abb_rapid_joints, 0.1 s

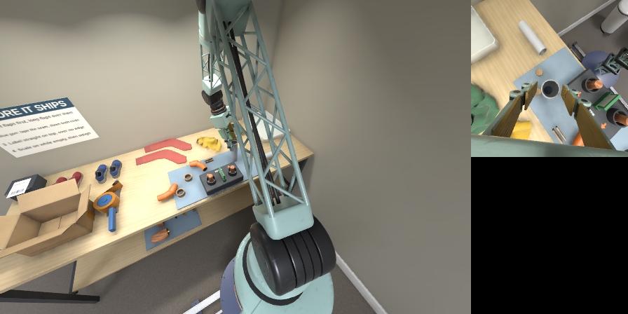R joints 24 46 107 -24 43 -34, 618 -363 162, -30 -17 -94, -50 87 0, 69. Torso joints 226. Base. Camera 39 156 856, 51 -47 -72, -68 -73 0
MoveAbsJ [23.9,45.8,106.6,-24.0,42.5,-34.0], vmax, fine, tool0;
g_MoveTo 69.1;
Set_torso [226.1];
Set_base [0.0,0.0,0.0];

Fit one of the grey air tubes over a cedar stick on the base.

MoveAbsJ [24.1,46.3,107.2,-24.8,41.2,-33.3], vmax, fine, tool0;
